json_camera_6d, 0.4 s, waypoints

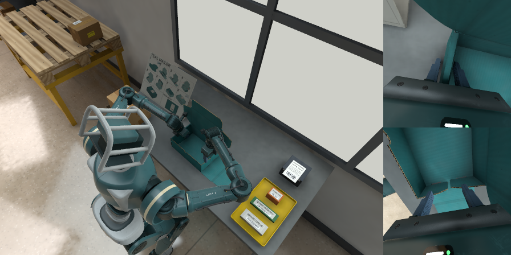R 104 157 1333, 0 61 80, 71 -56 42, 69. L -40 42 1498, 29 35 89, 70 56 -45, 32. Base. Camera 1234, -1 -61 -79
{"right": {"position": [0.104, 0.157, 1.333], "rotation": [-0.702, -0.566, 0.432, 0.712, -0.559, 0.425], "gripper": 0.069}, "left": {"position": [-0.040, 0.042, 1.498], "rotation": [0.656, -0.751, 0.076, 0.696, 0.563, -0.445], "gripper": 0.032}, "base": [0.000, 0.000, 0.000]}

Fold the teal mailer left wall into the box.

{"right": {"position": [0.105, 0.163, 1.341], "rotation": [-0.699, -0.567, 0.435, 0.715, -0.562, 0.417], "gripper": 0.068}, "left": {"position": [-0.041, 0.037, 1.495], "rotation": [0.656, -0.751, 0.074, 0.696, 0.564, -0.444], "gripper": 0.008}, "base": [0.000, 0.000, 0.000]}
